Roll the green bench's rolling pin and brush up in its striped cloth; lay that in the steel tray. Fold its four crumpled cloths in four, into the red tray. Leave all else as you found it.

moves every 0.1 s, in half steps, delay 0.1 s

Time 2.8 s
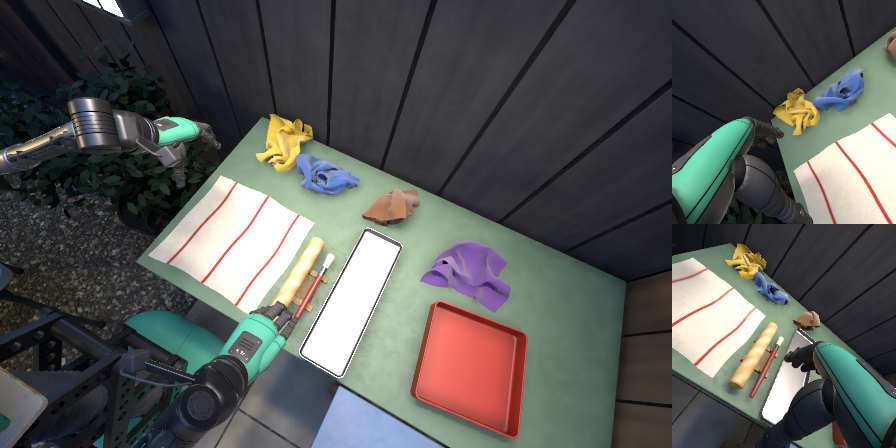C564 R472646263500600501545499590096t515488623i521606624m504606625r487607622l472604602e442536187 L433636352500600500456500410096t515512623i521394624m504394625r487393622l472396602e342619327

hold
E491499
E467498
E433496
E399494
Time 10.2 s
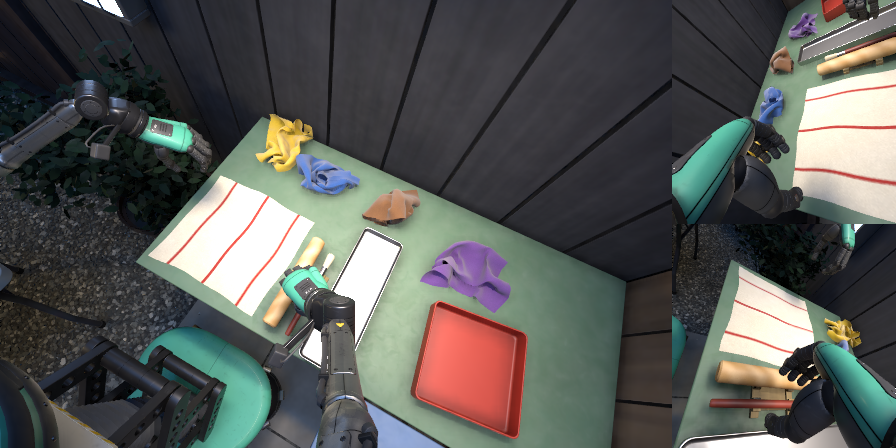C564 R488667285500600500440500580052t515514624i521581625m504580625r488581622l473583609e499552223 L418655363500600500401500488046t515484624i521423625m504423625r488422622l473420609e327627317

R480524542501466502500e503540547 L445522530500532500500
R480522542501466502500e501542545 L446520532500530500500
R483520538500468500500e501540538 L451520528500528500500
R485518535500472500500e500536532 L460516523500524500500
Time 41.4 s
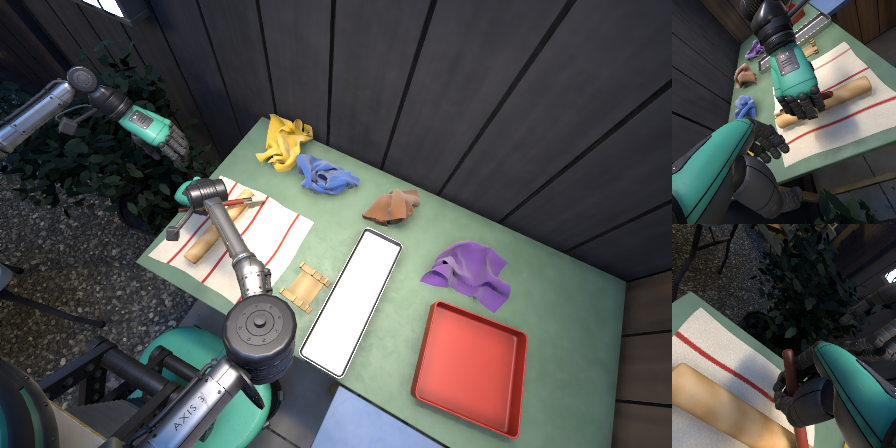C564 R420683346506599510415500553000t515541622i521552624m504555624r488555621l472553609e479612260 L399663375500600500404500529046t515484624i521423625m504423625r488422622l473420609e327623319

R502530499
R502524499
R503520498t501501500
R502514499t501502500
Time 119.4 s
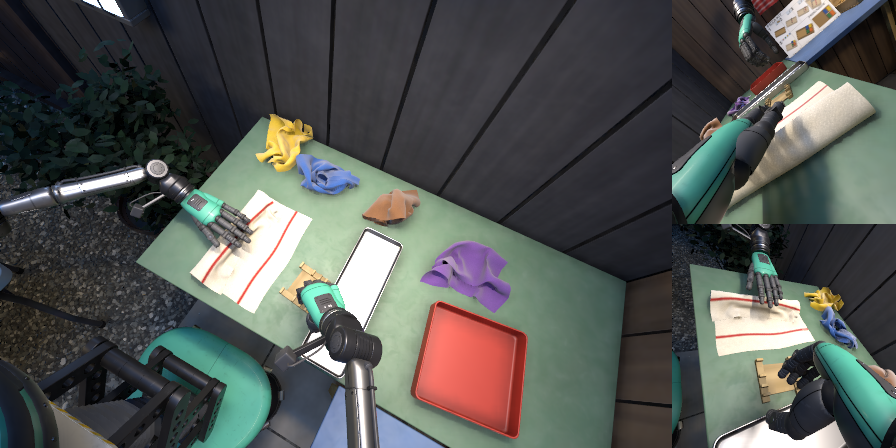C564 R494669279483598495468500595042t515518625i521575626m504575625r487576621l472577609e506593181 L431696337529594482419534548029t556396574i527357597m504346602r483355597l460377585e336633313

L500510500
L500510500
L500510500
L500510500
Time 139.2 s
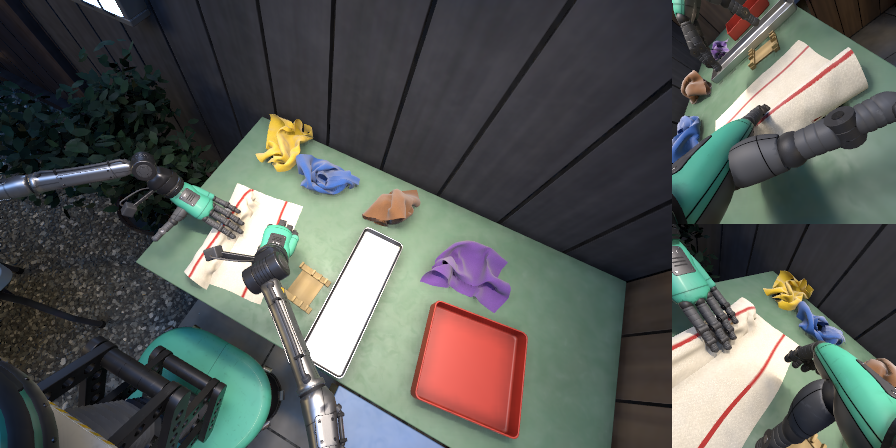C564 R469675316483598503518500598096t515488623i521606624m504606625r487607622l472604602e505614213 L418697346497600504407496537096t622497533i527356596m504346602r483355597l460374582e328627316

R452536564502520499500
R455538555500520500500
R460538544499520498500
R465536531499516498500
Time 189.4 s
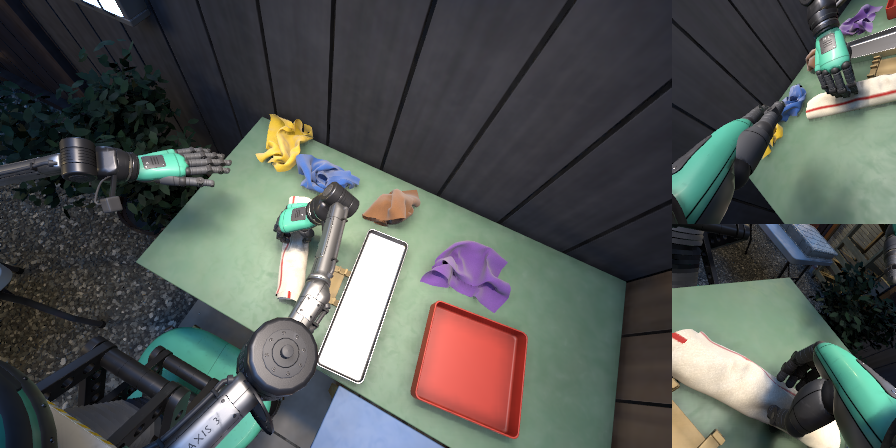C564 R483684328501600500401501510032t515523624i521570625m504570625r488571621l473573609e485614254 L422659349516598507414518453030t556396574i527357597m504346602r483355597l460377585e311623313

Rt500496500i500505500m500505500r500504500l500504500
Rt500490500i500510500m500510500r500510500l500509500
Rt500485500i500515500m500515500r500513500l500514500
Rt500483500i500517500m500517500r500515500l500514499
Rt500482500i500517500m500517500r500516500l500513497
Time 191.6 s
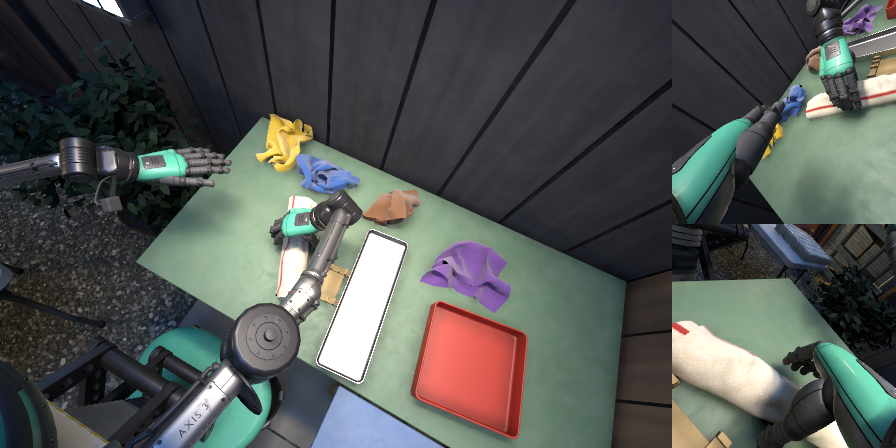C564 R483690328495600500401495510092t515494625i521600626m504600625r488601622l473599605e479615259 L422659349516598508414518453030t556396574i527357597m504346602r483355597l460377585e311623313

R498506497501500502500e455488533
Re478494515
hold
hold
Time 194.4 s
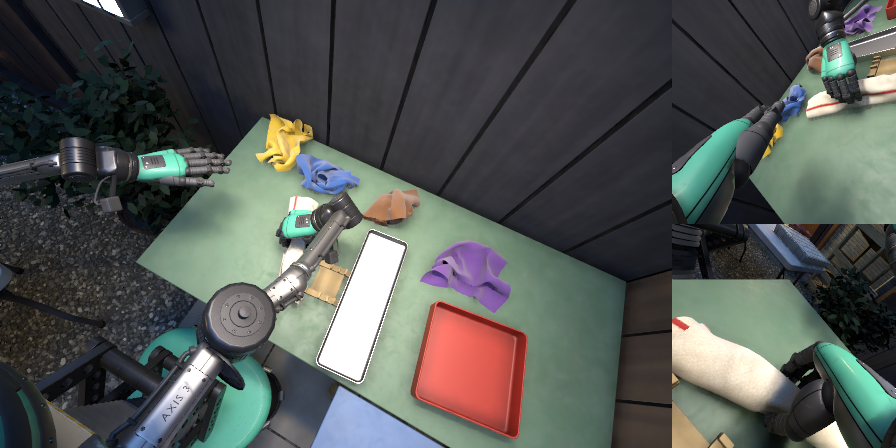C564 R483691328493600501401493510038t516514625i521567626m504567625r487566622l472563609e470613265 L422659349516598508414518453030t556396574i527357597m504346602r483355597l460377585e311623313

Rt501530493i500485496
hold
Rt501531493i500485496m500493498r500496499
Rr500497499l500499500
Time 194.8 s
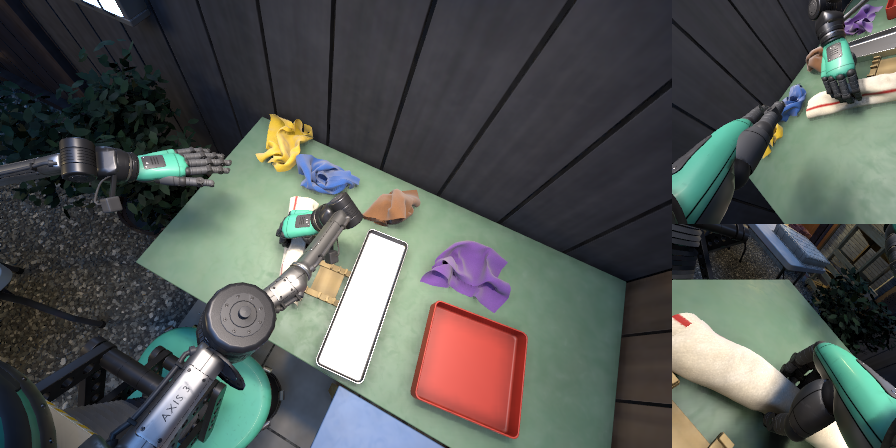C564 R483691328493600501401493510038t516514625i521567626m504567625r488566622l472562609e470613265 L422659349516598508414518453030t556396574i527357597m504346602r483355597l460377585e311623313

hold
Ri499483495m501492497
Ri499484495
Rt501530493
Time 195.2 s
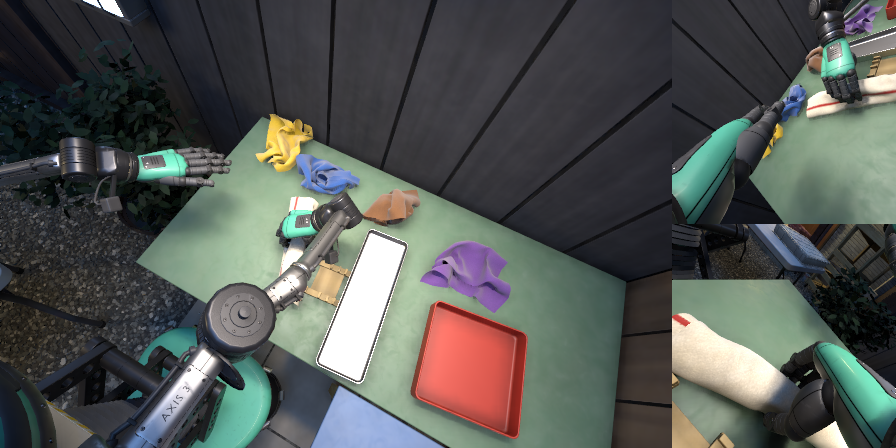C564 R483691328493600501401493510038t516514625i521568626m504567625r487565621l472561609e470613265 L422659349516598508414518453030t556396574i527357597m504346602r483355597l460377585e311623313

hold
Rt501531493
Ri499483496
hold
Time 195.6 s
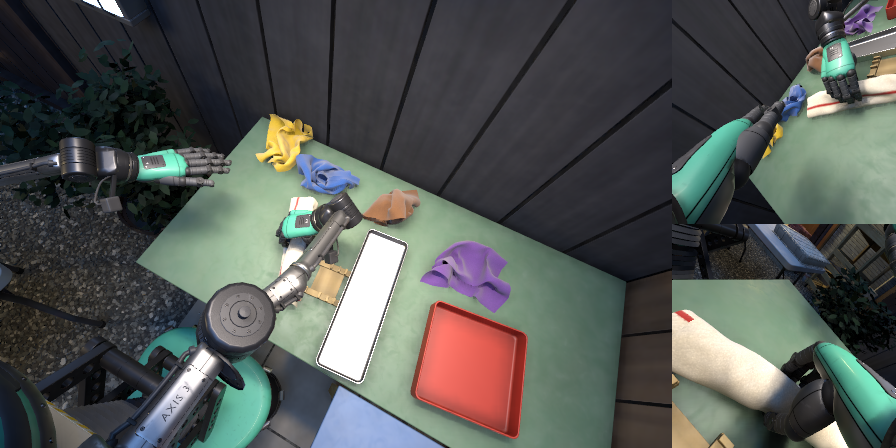C564 R483691328493600501401493510038t516515625i521568626m504567625r487565621l472561609e470614265 L422659349516598508414518453030t556396574i527357597m504346602r483355597l460377585e311623313

hold
hold
Rt501527494i500484495m500492498l500499500
hold
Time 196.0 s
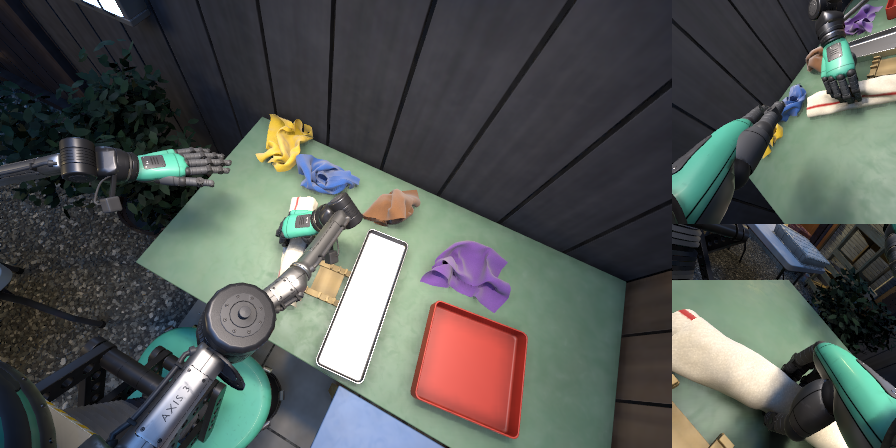C564 R483691328493600501401493510038t516515625i521569627m504568626r487565621l472561609e470614265 L422659349516598508414518453030t556396574i527357597m504346602r483355597l460377585e311623313

hold
Rt501528494
Rt501531493i499482495m500491497
hold
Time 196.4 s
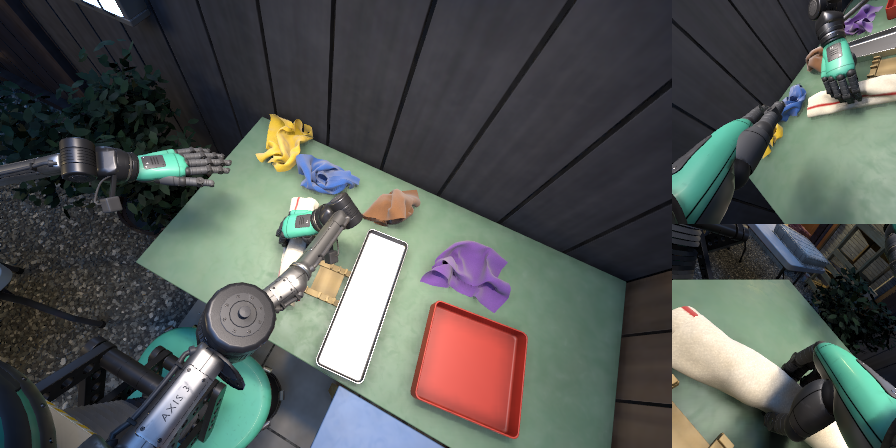C564 R483691328493600501401493510038t515515625i521569626m504567626r487565621l472560609e470614265 L422659349516598508414518453030t556396574i527357597m504346602r483355597l460377585e311623313

hold
Rt502530493i500483495m500492497
hold
hold
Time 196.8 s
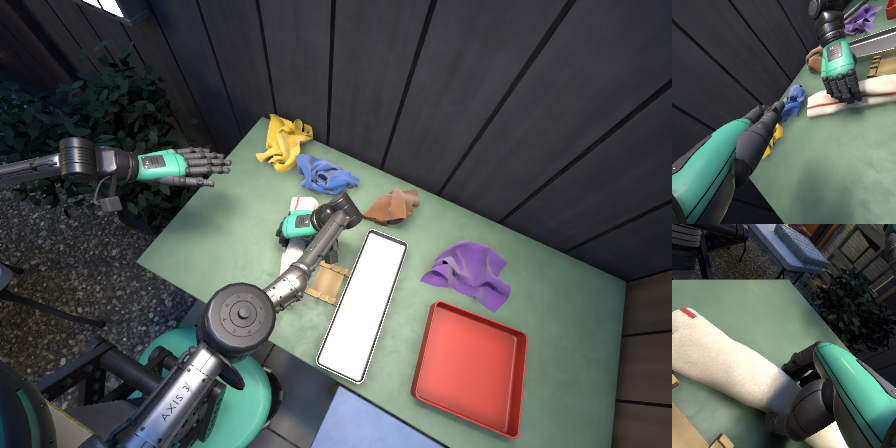C564 R483691328493600501401493510038t515515625i521569626m504567626r487565621l472560609e470614265 L422659349516598508414518453030t556396574i527357597m504346602r483355597l460377585e311623313

hold
Rt502531493i499482495m501491497
hold
hold
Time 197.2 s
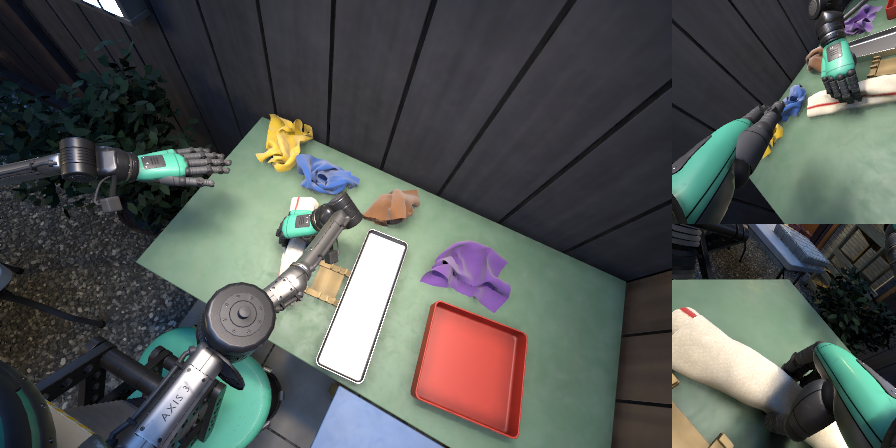C564 R483691328493600501401493510038t515515625i521569626m504567626r487565621l472560609e470613265 L422659349516598508414518453030t556396574i527357597m504346602r483355597l460377585e311623313

Rt502530493
Rm500491497
Ri500483495
hold
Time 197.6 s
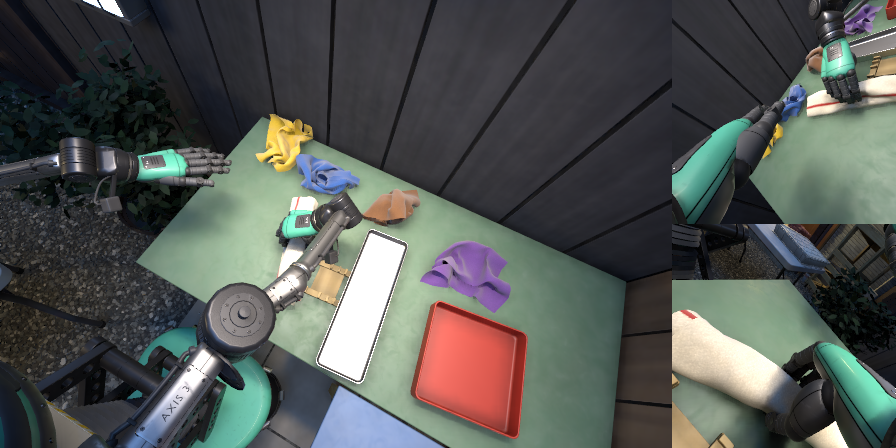C564 R483691328493600501401493510038t514515625i521569626m504567626r487565621l472560609e470614265 L422659349516598508414518453030t556396574i527357597m504346602r483355597l460377585e311623313

R504496502t502521497i500491498m500498499r500504501l499507501e531508479
R503486501t501500501i500511501m500516501r500515502l498520502e564514452
R502486496t501483500i500527500m500524501r500530501l498531498e559512455
Rt501476499i500528498m500527499l502525496e529504478
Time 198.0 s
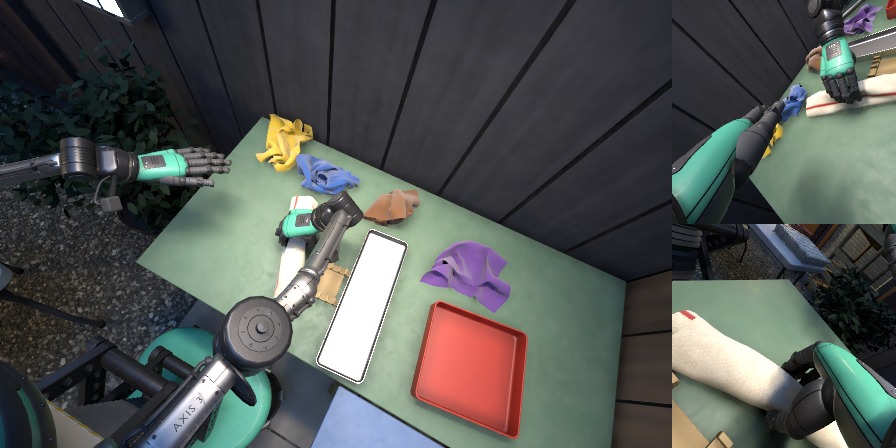C564 R483690328494600501401493510043t515517625i521575627m504576627r487575623l470575612e476615261 L422659349516598507414518453030t556396574i527357597m504346602r483355597l460377585e311623313

R497496499i500520498m500518499r500516499l502516495
Rt500491499i500507499m500510499r500509498l502508497
Rl501505498
Rl500503499
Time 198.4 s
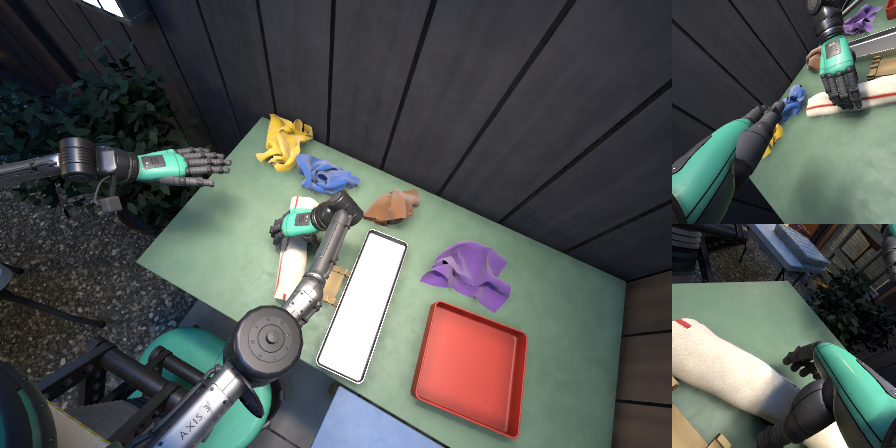C564 R483689328494600501401493510091t515494624i521600625m504599626r487597622l472596606e480615258 L422659349516598508414518453030t556396574i527357597m504346602r483355597l460377585e311623313

Rl500503499
R498500497
R493500497 B502498500
R489500495 B504496500
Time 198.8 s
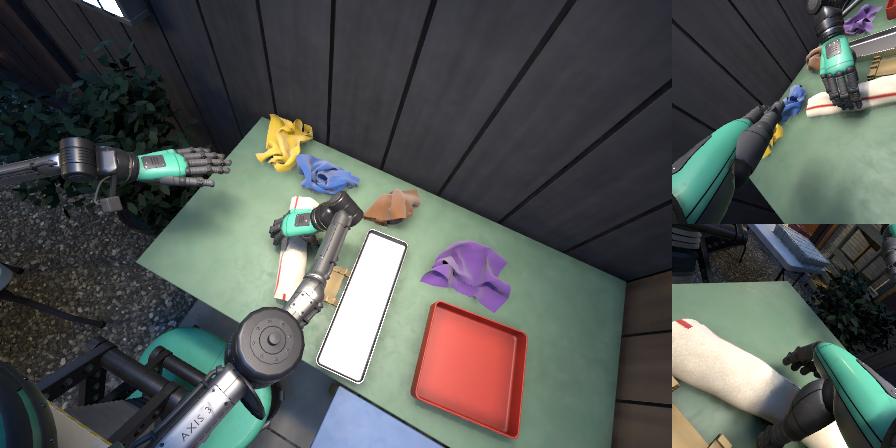C564 R483689328493600501401493510092t515493624i521600626m504600626r487601621l472599605e480616257 L422659349516598508414518453030t556396574i527357597m504346602r483355597l460377585e311623313

R487500495 B506495500
R487502492 B507494500
R479500490 B509493500
R473500489 B510492500
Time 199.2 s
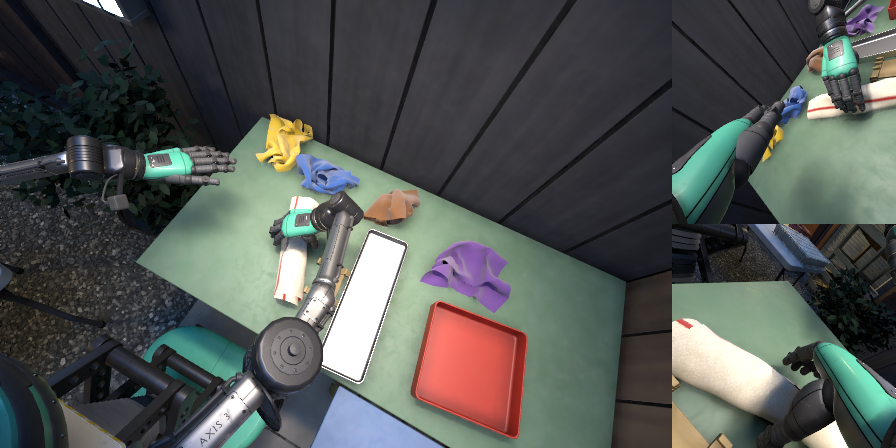C564 R483689328494600501401493510092t515493624i521600626m504600626r487601621l473599605e487617254 L425659350516598507414518453030t556396574i527357597m504346602r483355597l460377585e314623314

R474500486 B511491500
R472500487 B511489500
R472500487 B512489500
R471500486 B513489500
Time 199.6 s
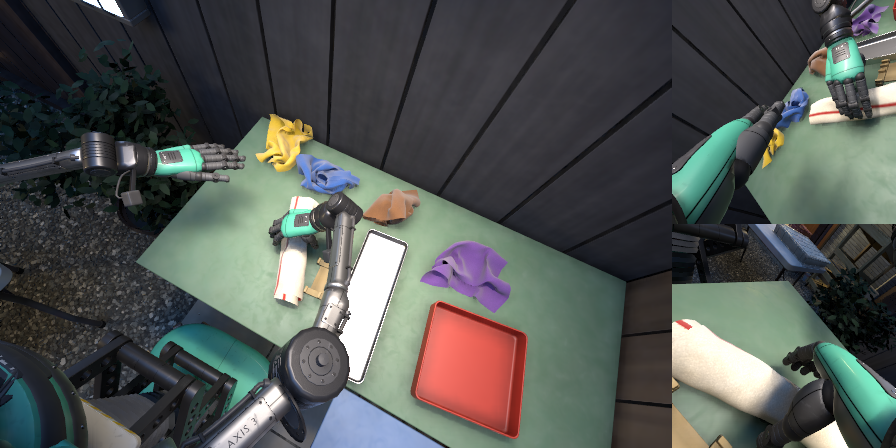C564 R483689328494600501401494510092t515493624i521600626m504600626r487601621l473599605e496619251 L431659353516598507414518453030t556396574i527357597m504346602r483355597l460377585e319623317

R471500486 B513490500
R471500489 B512490500
R472500487 B511490500
R472498487 B511490500
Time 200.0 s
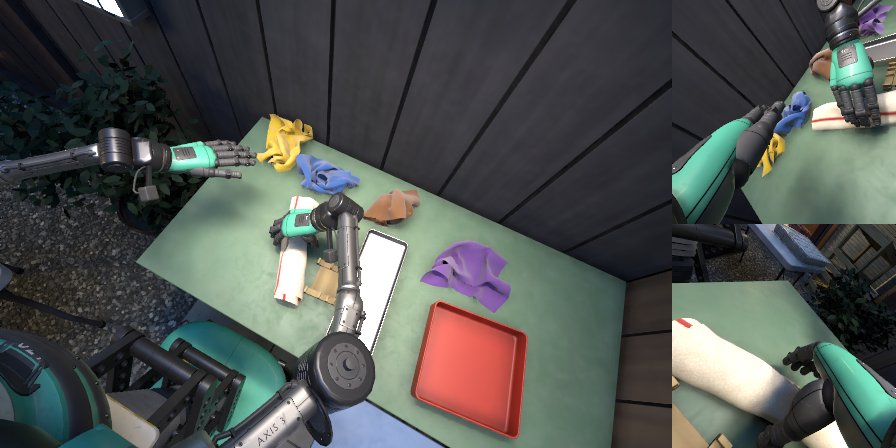C564 R483689328493600501401493510092t515493624i521600626m504600626r487601621l473599605e505620249 L436659355516598507414518453030t556396574i527357597m504346602r483355597l460377585e325623319

R478498489 B510492500
R482500491 B508493500
R481500494 B506494500
R484498494 B505495500
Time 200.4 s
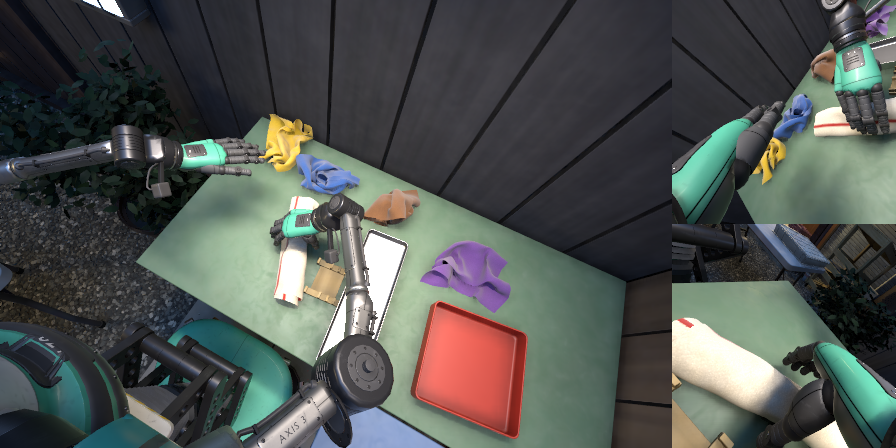C564 R483689328493600501401493510092t515493624i521600626m504600626r487601621l473599605e511621249 L442659357516598507414518453030t556396574i527357597m504346602r483355597l460377585e330623321

R491498494 B504497500
hold
hold
hold
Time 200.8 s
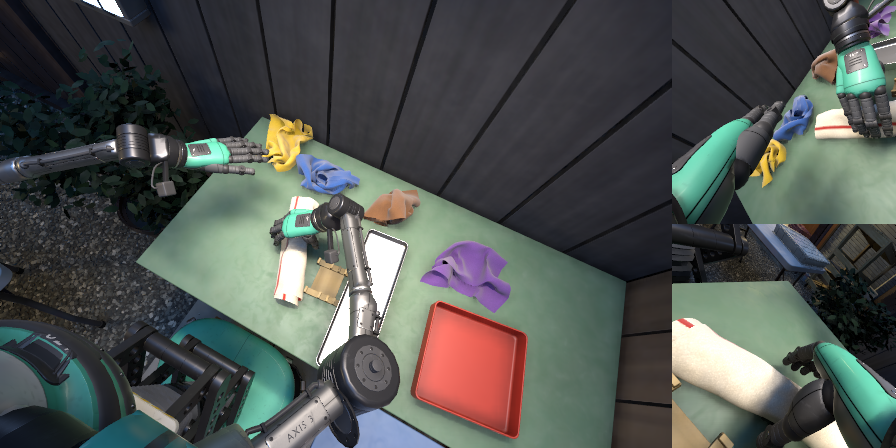C564 R483689328493600501401493510092t515493624i521600626m504600626r487601621l473599605e513621248 L443659358516598507414518453030t556396574i527357597m504346602r483355597l460377585e332623322

hold
hold
hold
R500502500
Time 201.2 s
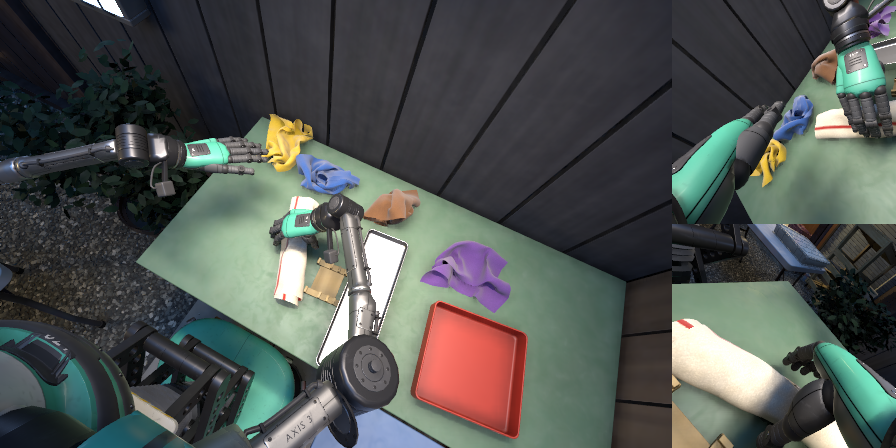C564 R483689328493600501401493510092t515493624i521600626m504600626r487601621l473599605e513621248 L443659358516598508414518453030t556396574i527357597m504346602r483355597l460377585e332623322

R500506500
R500510500
R501512502499500503500
R501514502
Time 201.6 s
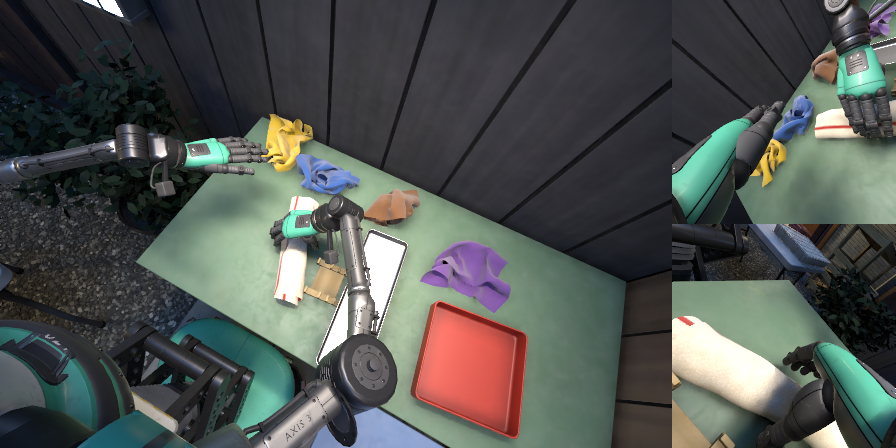C564 R483691328493600501401493510092t515493624i521600626m504600626r487601621l473599605e513622249 L443659358516598508414518453030t556396574i527357597m504346602r483355597l460377585e332623322

R501512502
R501510502
R501508502501500502500
hold
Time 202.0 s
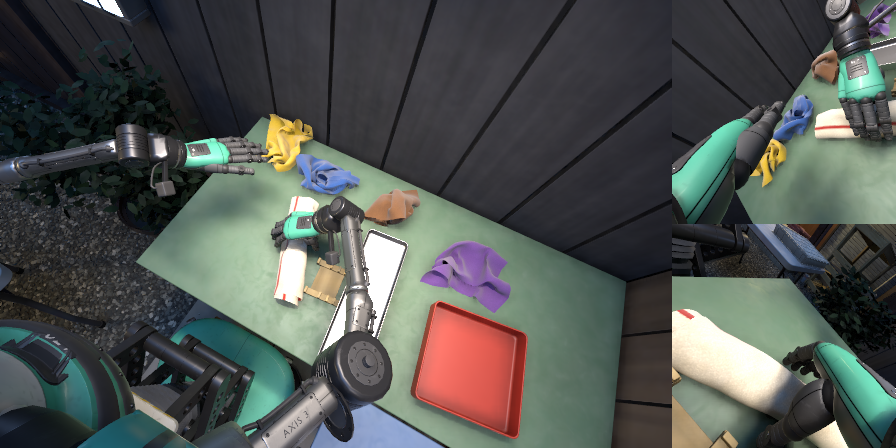C564 R483693328492600501401492510092t515493624i521600626m504600626r487601621l473599605e511623250 L443659358516598508414518453030t556396574i527357597m504346602r483355597l460377585e332623322

hold
hold
Rt500505500i500495500m500495500r500494500l500495502
Rt500511500i500489500m500490500r500488500l500490504
Rt500511500i500489500m500489500r500487500l500488503
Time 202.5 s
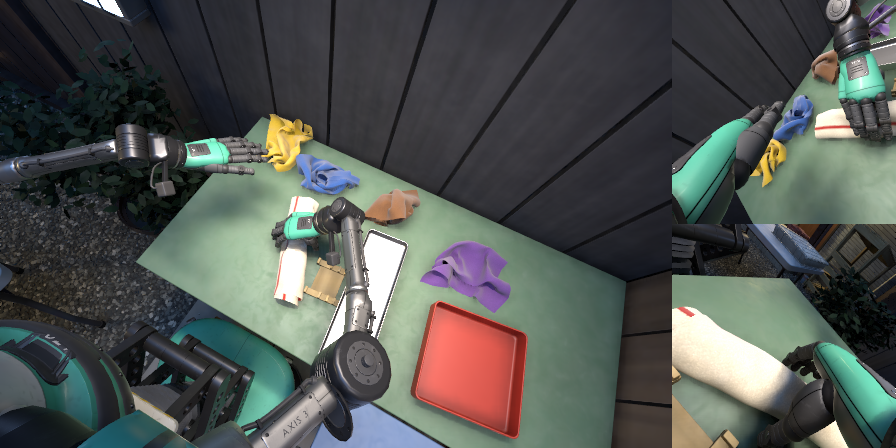C564 R483694328491600501401491510085t515497625i521596626m504598626r487597621l473594607e511623250 L443659358516598508414518453030t556396574i527357597m504346602r483355597l460377585e332623322

Rt500510500i500490500m500489500r500488500l499488501
Rt500511500i500489500m500488500r500488500l499492499
Rt500511500i500490500m500488500r500488500
Rt500510500i500489500m500488500r500488500l500493499
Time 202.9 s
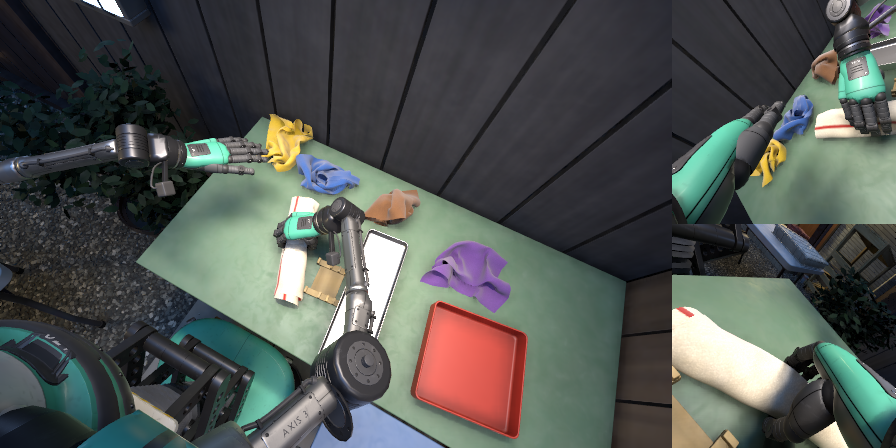C564 R483694328491600501401491510057t515511625i521582626m504582626r487580621l473579609e511623250 L443659358516598508414518453030t556396574i527357597m504346602r483355597l460377585e332623322

Rt500509500i500488500m500487500r500489500l500495500
Rt500502499i500498499m500498499r500497500l500497500
Rt500514498i499494498m500496498r500498500l500498500
Rt501524496i499489498m501494498r500498500l500498500
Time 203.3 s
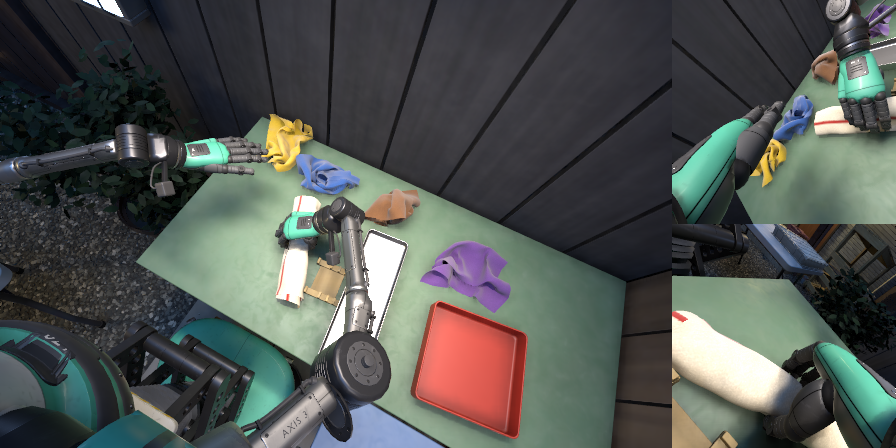C564 R483693328491600501401491510049t515511625i521575626m504575627r487572622l472574609e511623250 L443659358516598508414518453030t556396574i527357597m504346602r483355597l460377585e332623322

Rt501526495i499487498m501492498
Rt501523495i500487498m500492498r501496499l500498500
Rt501516496i500488498m500493499r501496499l500498500
Rt501512497i500489498m500494500
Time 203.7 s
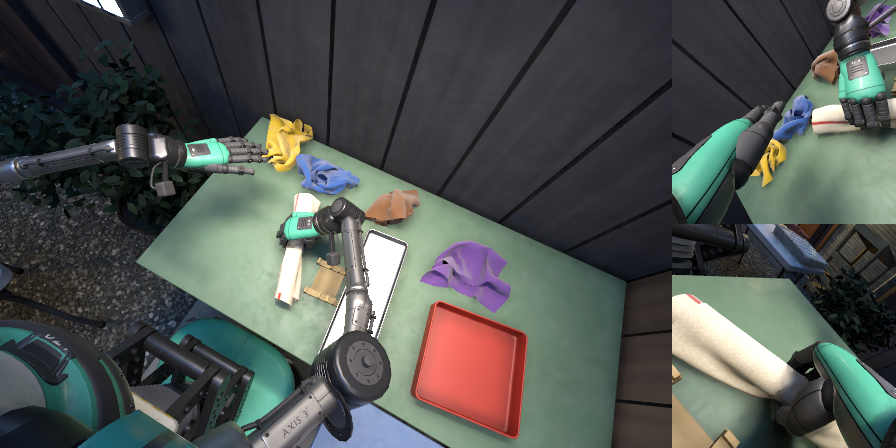C564 R484694328491600501401491510022t516531622i521568624m504568624r488569621l472573609e511623250 L443659358516598507414518453030t556396574i527357597m504346602r483355597l460377585e332623322

Rt501513497i500489498m500495500r500498500
Rt501514496i500489497m500495499
Ri500489497m500496499r500499500
Rt501513497i500489498
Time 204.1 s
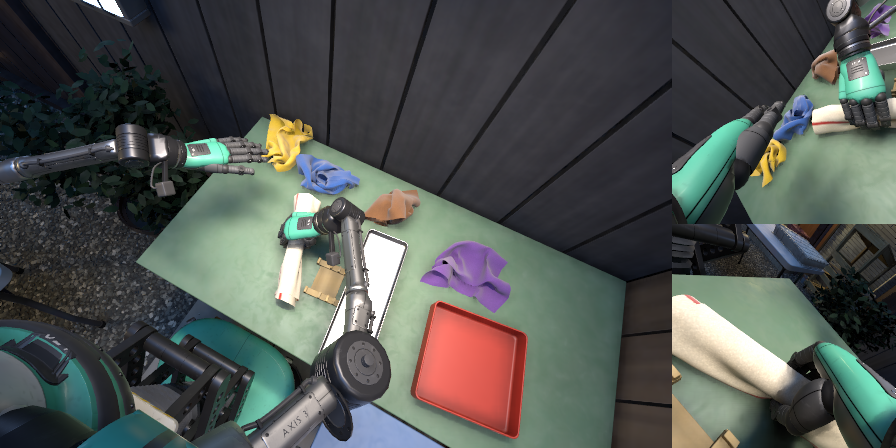C564 R483694328491600501401491510019t516531622i521566625m504564624r488567621l472572609e511623250 L443659358516598507414518453030t556396574i527357597m504346602r483355597l460377585e332623322

Rt500511497i500491498r500499500
Rt500510498i499491499m500498500
R500496500t500508498i499492499
Rt500506499i499493499
